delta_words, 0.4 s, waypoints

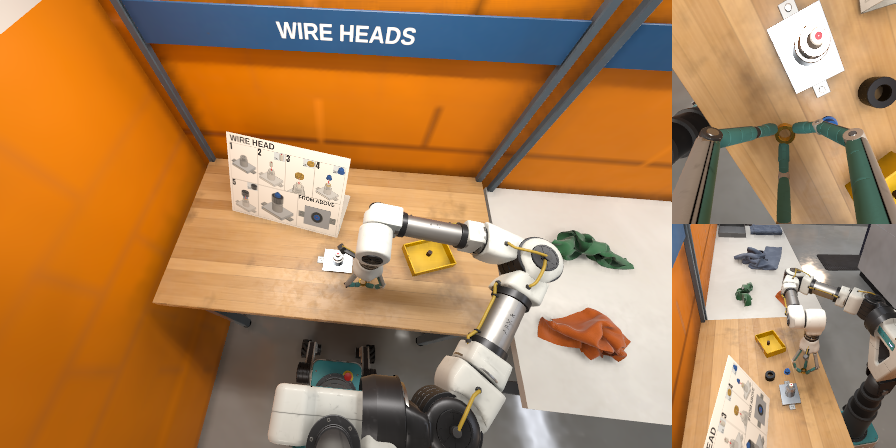R 82 850 239, 0 100 0, 88 0 47, 22, tips 0 -16 198, 16 10 199, -15 8 199. Base. Head 5 62. Camera 905, 0 88 47, 100 0 0

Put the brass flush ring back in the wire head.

R left 52 up 59 away 57 tipaway 0 close 15t500512497i484490494m518490493 B500500500
